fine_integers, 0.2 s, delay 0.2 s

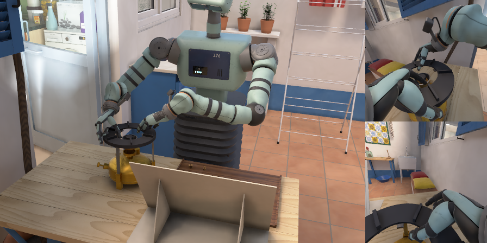R 567 -262 193, 37 51 -77, 80 -60 -2, 43, tips 13 1 105, 13 76 106, 5 37 62. L 448 -161 197, -37 -47 -80, -80 60 1, 42, tips 13 -2 105, 13 -77 105, 5 -37 62. Base. Camera 1697 330 805, -89 -25 -39, -28 96 3
56662,-26185,19270,-24169,-11921,-8536,4272,1315,117,10483,1299,7645,10580,501,3653,6163,44838,-16108,19714,11343,-22744,3598,4247,1292,-177,10458,1287,-7675,10548,541,-3693,6208,0,0,0

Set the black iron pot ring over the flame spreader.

56317,-26638,22020,-24173,-11922,-8536,4190,1316,218,10482,1355,7632,10568,501,3695,6228,45145,-15695,22586,11342,-22745,3597,4270,1305,-229,10459,1292,-7698,10546,542,-3701,6230,-6,11,4
